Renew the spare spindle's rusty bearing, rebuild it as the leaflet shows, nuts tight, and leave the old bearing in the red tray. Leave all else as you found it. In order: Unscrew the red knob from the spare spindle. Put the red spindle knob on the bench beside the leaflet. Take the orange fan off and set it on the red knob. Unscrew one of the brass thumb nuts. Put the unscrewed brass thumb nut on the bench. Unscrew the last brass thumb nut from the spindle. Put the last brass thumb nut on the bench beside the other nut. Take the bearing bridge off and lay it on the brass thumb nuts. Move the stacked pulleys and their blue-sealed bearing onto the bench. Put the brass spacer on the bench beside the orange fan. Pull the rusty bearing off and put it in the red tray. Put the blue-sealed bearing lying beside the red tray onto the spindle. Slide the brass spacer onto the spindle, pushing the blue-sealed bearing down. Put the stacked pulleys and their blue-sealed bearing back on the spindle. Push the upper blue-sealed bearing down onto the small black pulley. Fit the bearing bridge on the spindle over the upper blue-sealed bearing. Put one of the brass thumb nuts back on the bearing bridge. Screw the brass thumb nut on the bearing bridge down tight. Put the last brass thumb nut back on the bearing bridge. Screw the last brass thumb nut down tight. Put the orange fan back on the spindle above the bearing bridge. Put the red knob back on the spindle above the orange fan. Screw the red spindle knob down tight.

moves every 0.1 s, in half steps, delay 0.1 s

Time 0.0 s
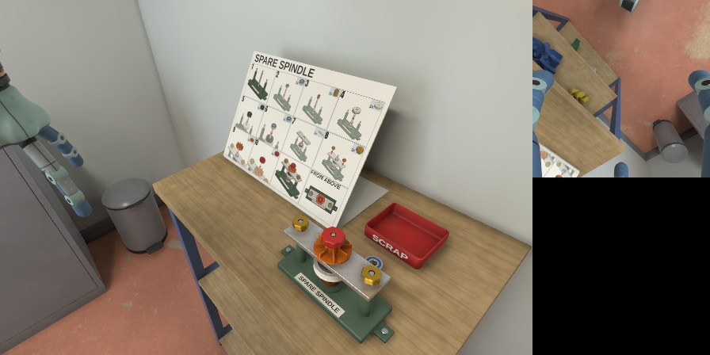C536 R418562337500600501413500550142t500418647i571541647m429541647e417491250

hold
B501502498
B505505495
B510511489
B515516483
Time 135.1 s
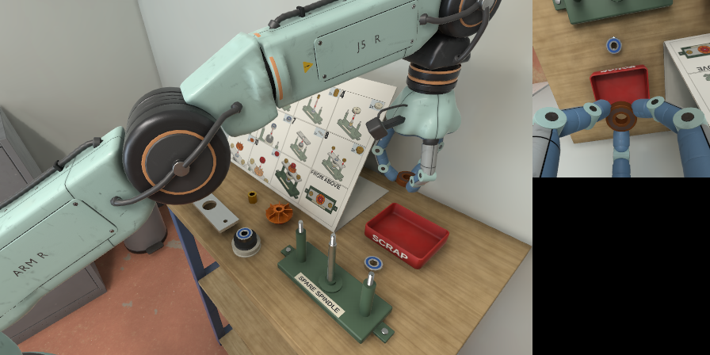C536 R553578352500600500497500600024t500479645i518510645m483510645e477547323

hold
R500500500500500500500
hold
R500500500
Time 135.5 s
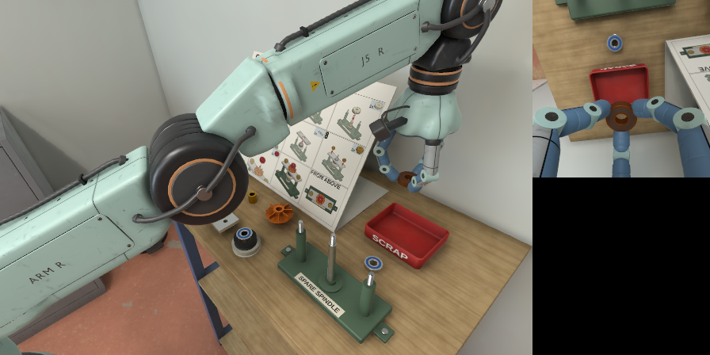C536 R553578352500600500497500600024t500479645i518510645m483510645e478548323

hold
R502516502500498500500e486470498
R506536503500494500500e480456498
R509556505500490500500
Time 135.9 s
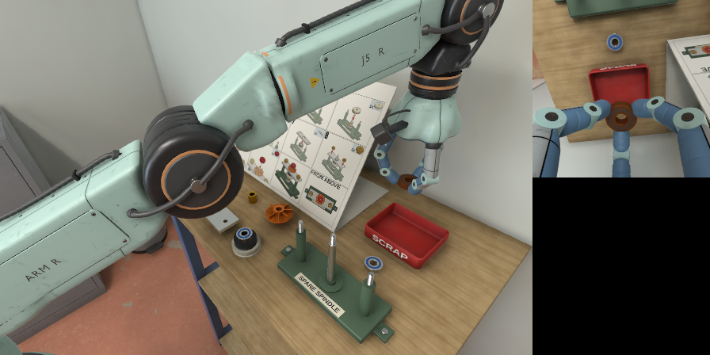C536 R554582352500600500495500600024t500479645i518510645m483510645e476543323

R515578506500490500500
R517596508500490500500
R517602510500488500500m521485487
R513592508500490498500
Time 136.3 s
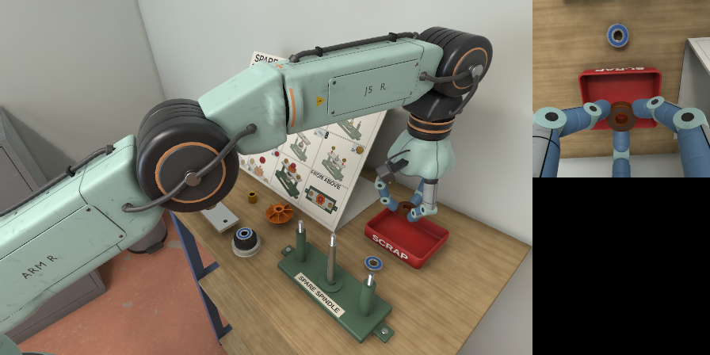C536 R557601354499600500486500599024t500479645i518510645m483510645e476545324

R507580505
R502560502
R500536500
R500520500
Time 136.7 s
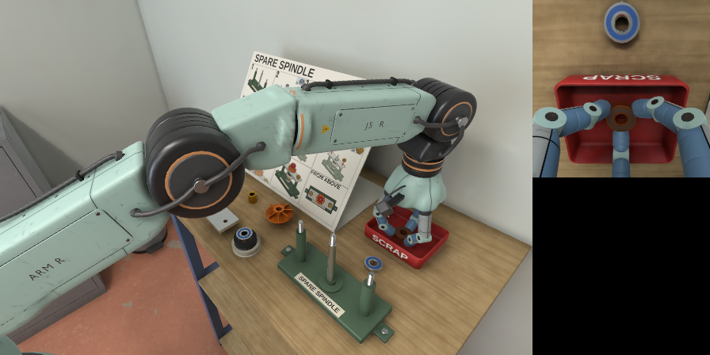C536 R558615354500600500484500599025t500479645i518510645m483510645e477547325

hold
hold
Rt500511495i486491493m512491493
Rt500501500i499499500m501499500
Rt500498500i502501500m498501500
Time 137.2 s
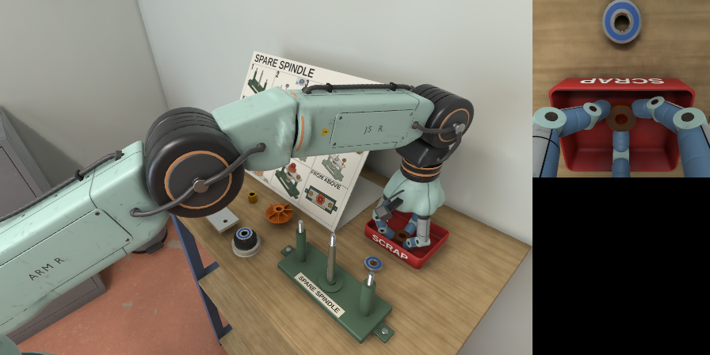C536 R558615354500600500484500599025t500479645i518510645m482510645e476547325

Rt500496500i503502500m497502500
hold
Rt500498500
Ri502501500
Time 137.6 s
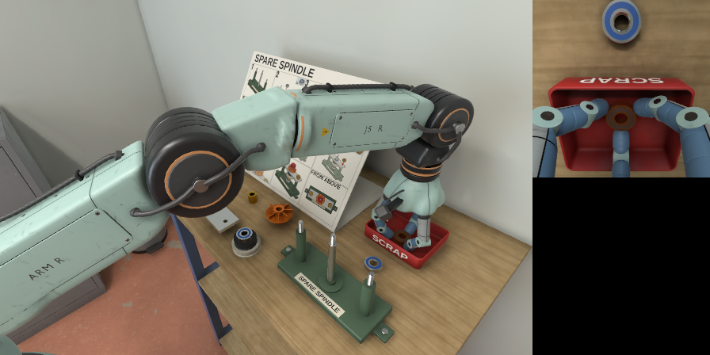C536 R558615355500600500484500599031t500476645i520512645m480511645e476547325

Rt500499500m499501500
R500488500
R500462500t500498500
R502434500t500499501i501501501m498501501
R502416500t500498501i502501501m498501501
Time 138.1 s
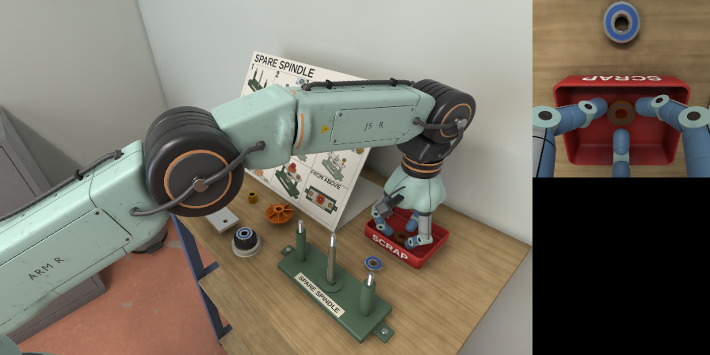C536 R558610354500600500484500599034t500475645i522512645m479512645e476546325

R502412502m498501501
R500440500t500498501m498501501e526570501
R498476498e518550502
hold
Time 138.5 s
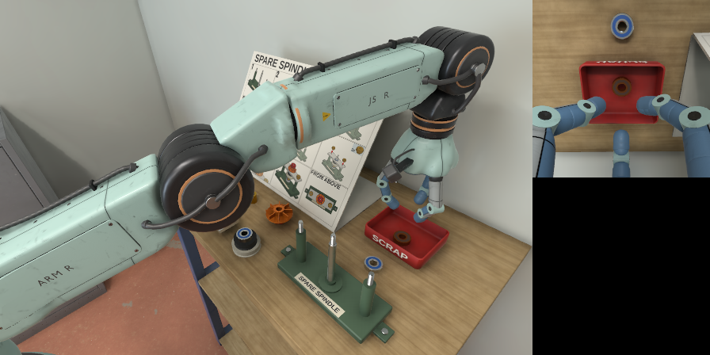C536 R558595354501600500484500599038t500473646i524513646m477513646e480556325

R498502500
hold
hold
R495502495500508500500e479432495
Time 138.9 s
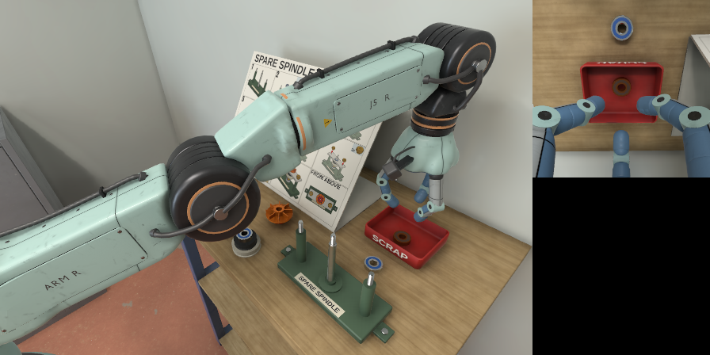C536 R558595354500600500484500599039t500472647i524513646m476514647e480557325

R482506486500518500500
R473506481500522500500
R469510476500538500500
R462516468500566500500
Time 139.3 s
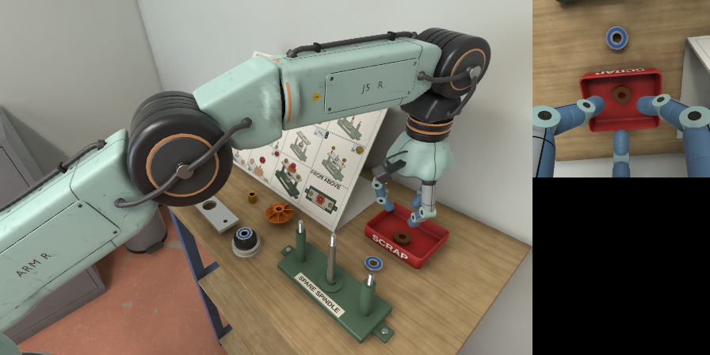C536 R554596351500600500498500600039t500472647i524513646m476514647e471535322

R453518461500584500500
R449520460498590502500
R457528465498590502500
R469536474498588500500
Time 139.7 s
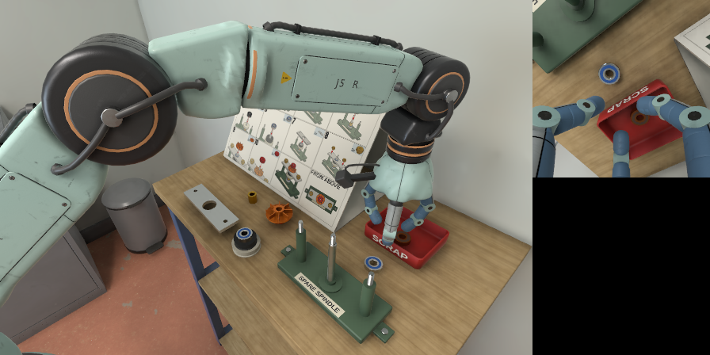C536 R545600344500600500557500582039t500472647i524513646m476514647e463521318

R480540484498570500500
R489542493500544500500
R498532498500520500500
hold
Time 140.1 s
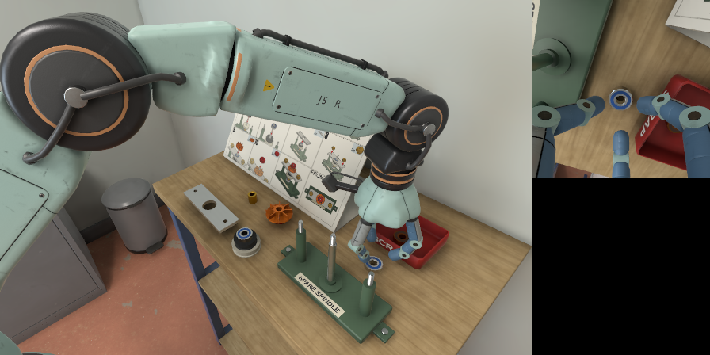C536 R541609341500600500586500551039t500472647i524513646m476514647e462520318

hold
R500502500
R500516502
R498532502500500502500
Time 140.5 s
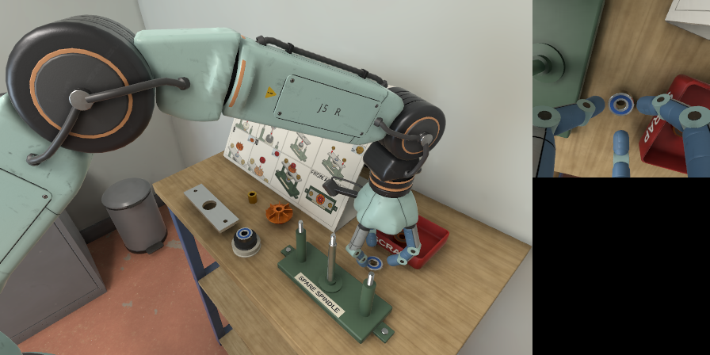C536 R541610341500600500587500549039t500472647i524513646m476514647e462520318

R498532500
R498522500
R498512500
hold
